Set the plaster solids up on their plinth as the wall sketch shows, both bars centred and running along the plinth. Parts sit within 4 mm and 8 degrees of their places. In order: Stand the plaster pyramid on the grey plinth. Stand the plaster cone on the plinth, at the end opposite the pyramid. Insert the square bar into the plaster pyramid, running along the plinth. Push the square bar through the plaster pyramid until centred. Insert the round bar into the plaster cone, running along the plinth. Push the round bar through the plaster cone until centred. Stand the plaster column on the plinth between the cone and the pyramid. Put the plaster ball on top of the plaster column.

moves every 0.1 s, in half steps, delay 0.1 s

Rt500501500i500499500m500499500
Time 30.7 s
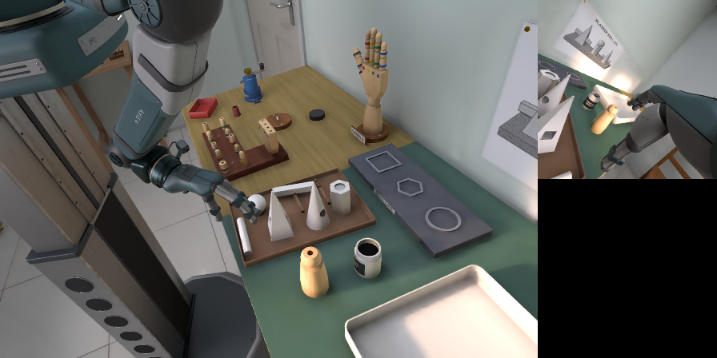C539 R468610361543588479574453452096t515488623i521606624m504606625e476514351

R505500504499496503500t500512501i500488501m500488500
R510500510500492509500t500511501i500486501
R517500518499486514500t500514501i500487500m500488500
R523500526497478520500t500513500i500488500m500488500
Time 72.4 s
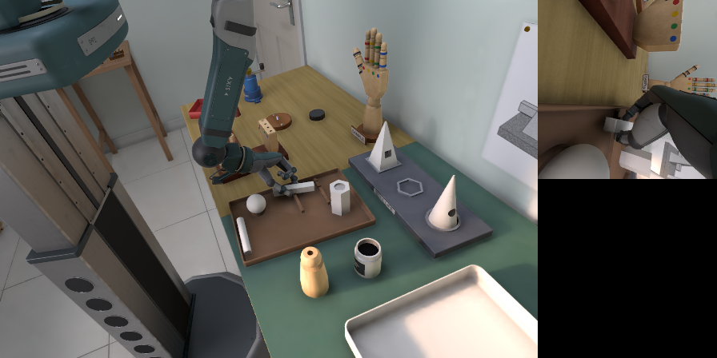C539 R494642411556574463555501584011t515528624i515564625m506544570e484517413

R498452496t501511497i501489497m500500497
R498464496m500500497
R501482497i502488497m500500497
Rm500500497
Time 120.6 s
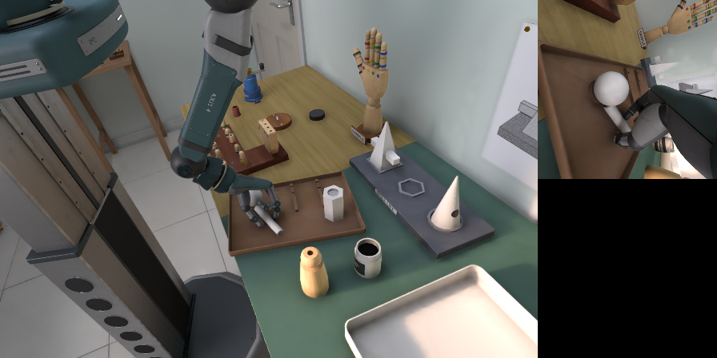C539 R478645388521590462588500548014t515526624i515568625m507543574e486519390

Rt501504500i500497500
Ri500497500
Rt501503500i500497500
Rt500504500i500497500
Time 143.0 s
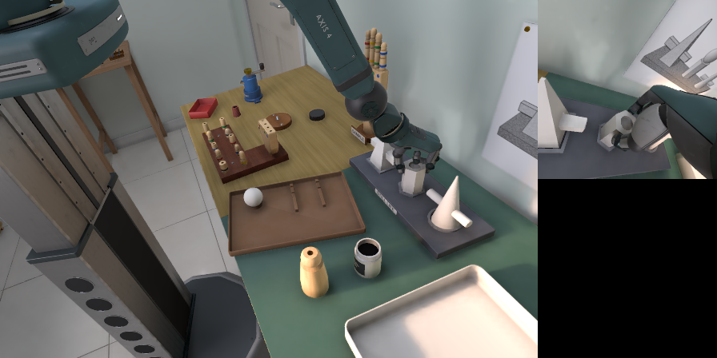C539 R565629398502599512599500484024t515519624i515572625m506544563e489502392

Rt500496500i500504500
Rt500491500i500510500m500499503
Rt500489500i500512500m500500506
Rt500492500i500508500m500500506
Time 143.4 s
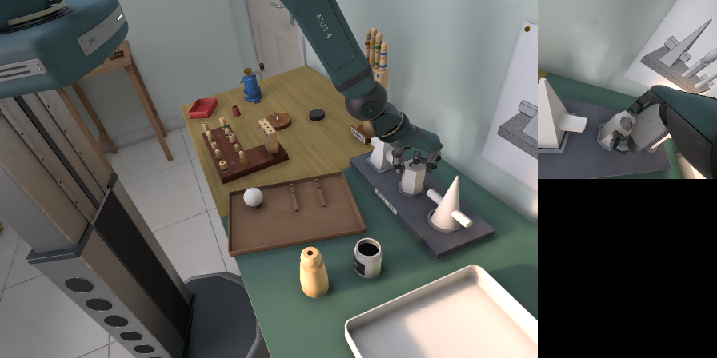C539 R565629398502599512599500484036t515511624i515582625m506544566e489502392

Rt501497500m500500506
Rm500500505
Rm500500504
R500488500
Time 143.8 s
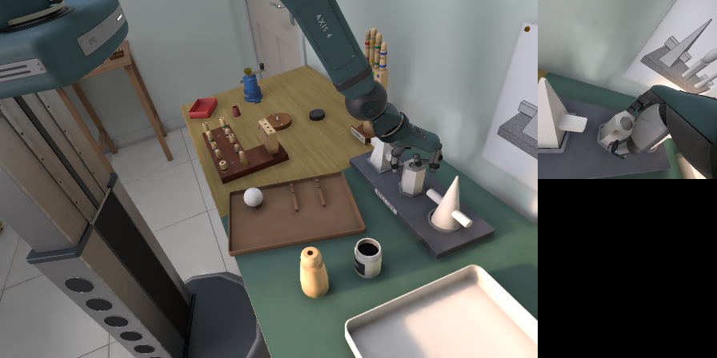C539 R565629398502599512599500484041t515508624i515585625m506544573e489502392

R500468500
R494452501
R482446501498498501500
R461454503498496501500
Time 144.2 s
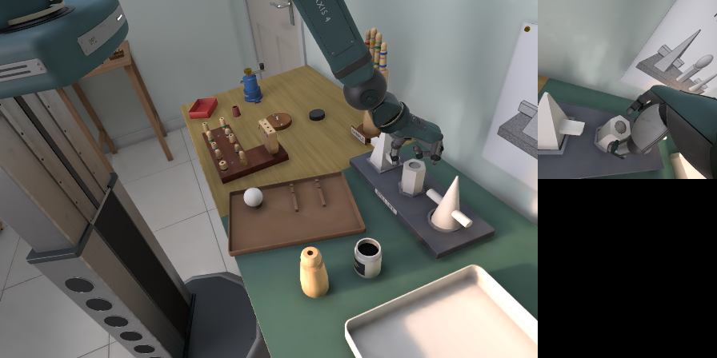C539 R564620398502599512599500485041t516508624i515585625m506544574e490492392

R437474505498496501500
R415494507498494501500
R403506509496494500500
R396512509496492500500
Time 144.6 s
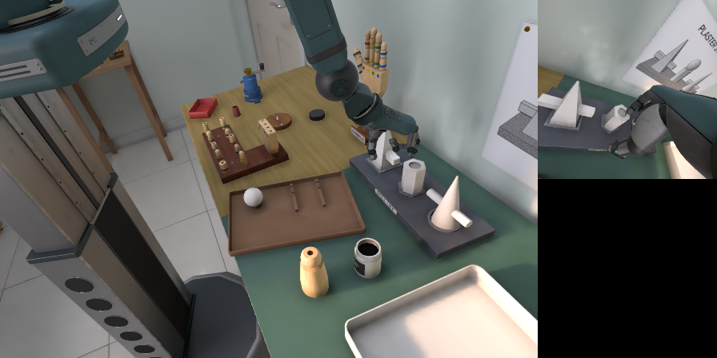C539 R547617399502600510599499488041t516508624i515585625m506544574e489482393

R391514509496492502500
R391516509496492502500
R394518510496492500500
R394518510496492500500
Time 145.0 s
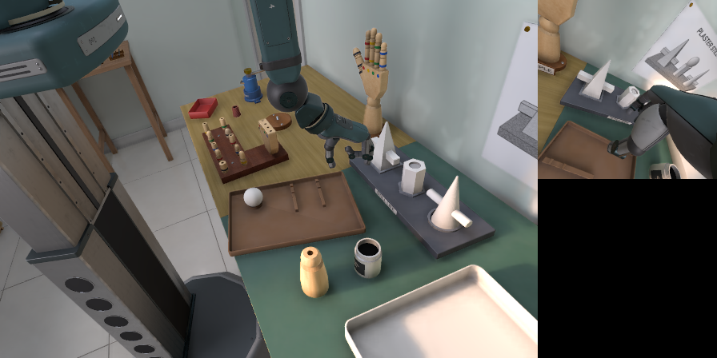C539 R524620400501600506600499494041t516508624i515585625m506544574e489481395

R391518509496492502500
R391516509496490502500
R394516510496490500500
R394518510496490500500
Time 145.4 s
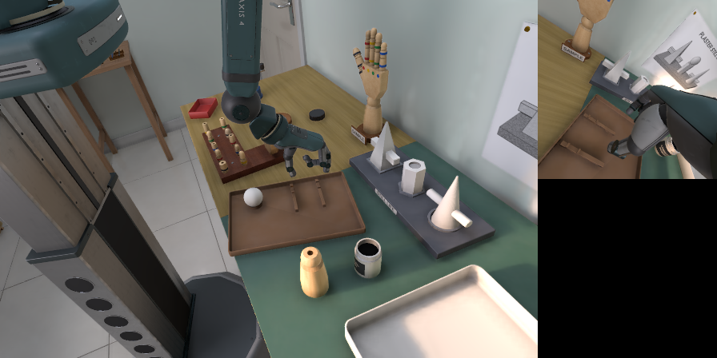C539 R501624402501600503600499501041t516508624i515585625m506544574e489485397

R392518510496490502500
R394516510496488502500
R398516509496488500500
R413514508497490499500
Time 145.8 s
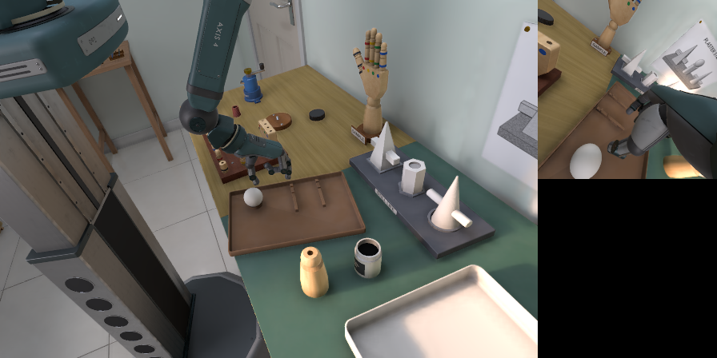C539 R478627404500600501600500510041t516508624i515585625m506544574e489496401

R435510506498492501500
R459506504498494501500
hold
hold
